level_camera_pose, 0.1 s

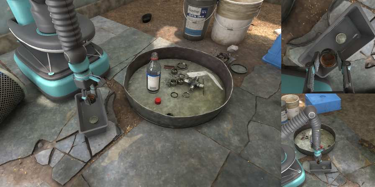R -241 588 549, 4 100 -7, -38 -5 -92, 41. Camera 725, -2 72 70, 100 2 0
R440647387504600493462495408041

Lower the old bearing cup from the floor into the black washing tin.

R437646388505600494465496406029
